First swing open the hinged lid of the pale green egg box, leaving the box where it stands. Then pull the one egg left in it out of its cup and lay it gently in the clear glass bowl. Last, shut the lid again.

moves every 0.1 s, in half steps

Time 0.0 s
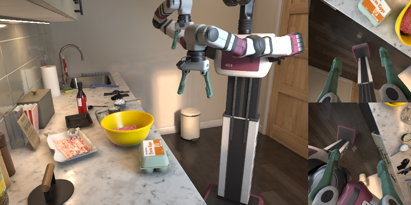C519 R537533554500600500414500550100e509497602 L536565456500600500413500550100e592524474

R500500500500500500460
R504498498500500494460 L501494496499500501500
R508496497501498484460 L501484490497498503500
R512494492503496470500 L499470477495496506500
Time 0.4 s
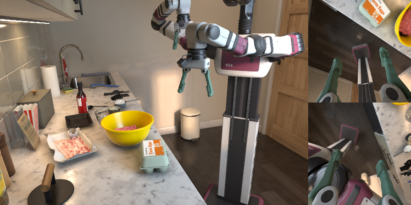C519 R539532553508600500413507549091e507499601 L536563455498600498413499549100e592523473

R519490488505494453460 L498452466491496510500
R521486486507492442465 L501440460491496513500
R519484485507490439500e449586449 L502436459489496515500
R518482486507490439500e451602432 L504434460488494513500
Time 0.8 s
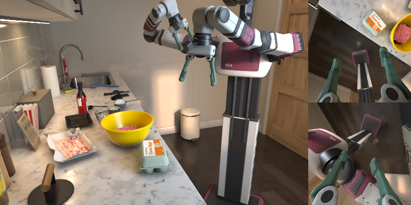C519 R543529550550586507421542546056e496514591 L536550446488599490411494546100e595518470

R516480488510488439500e464612427 L505430462488494513500
R512480490510486439500e478608429 L510426463487494515500
R508478488511484437500e492610428 L512424463487496515500
R502478489511480437500 L514428467488496513500
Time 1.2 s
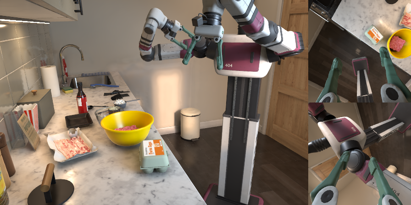C519 R545524547583552521444571543052e490539575 L538533438478596480411489543100e599511467

R495478487511476440500 L514432472488496513500
R490480488513474441500 L512446478491496510500
R484482488514470443500 L508464485493498507500
R477484487513466444500 L505482494496498504500
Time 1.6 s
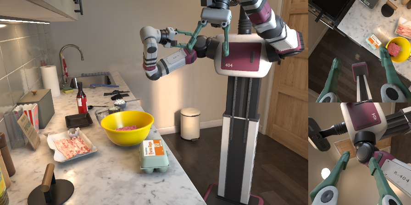C519 R542520545590509543471586542052e497562557 L540523434472592473411485542100e603506466

R470486486510462447500 L503492497
R465490482509460449500
R461494481508458450500
R457500479506454454500
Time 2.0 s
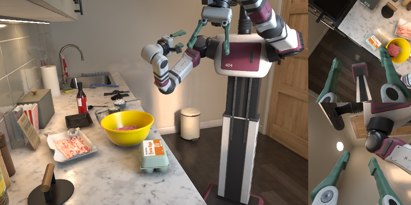C519 R533518541568472568493590543052e514577540 L540522433472592473410485542100e603506466

R452504475502450456500
R448510471499448459500
R445514466495448461500
R443520464491446462500
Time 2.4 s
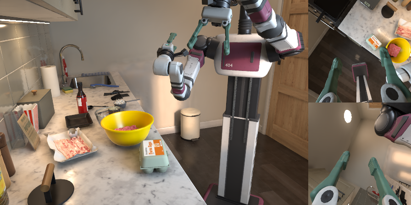C519 R521521533525458588504591542052e532582526 L541522433472592473410485542100e603506466

R441526460490446464500
R441530455487446467500
R440534450483444465500
R441538446480444466500
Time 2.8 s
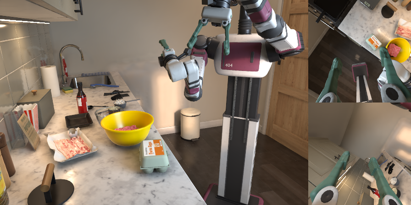C519 R508528522476468592513593536052e545580518 L541522434472592472410485542100e603506466

R443542440479446467500
R445546436477446469500
R447550433477444469500
R454552429474444469500
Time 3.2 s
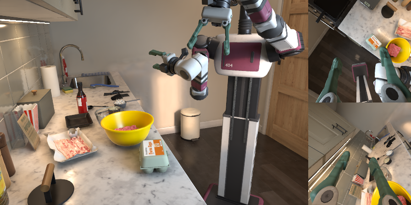C519 R497539507435494576523594527052e551578513 L541522433472592473410485542100e603506466

R461554427474446469500
R468556425476446470500
R476558422476444470500
R488562418477442471500
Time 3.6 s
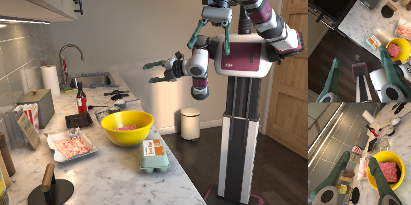C519 R491552489412523542534591522052e552578513 L541522433472592473410485542100e603506466

R496566418478440474500
R506568416479440476500
R519570417481440477500
R530572416481438480500
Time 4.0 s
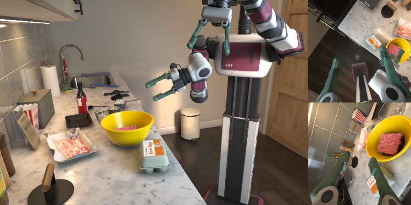C519 R495567470410543495540588526052e552583519 L541522434472592473410485542100e603506466

R540574417482438481500
R546578423482442481500
R550580427482446484500
R553584430484450488500
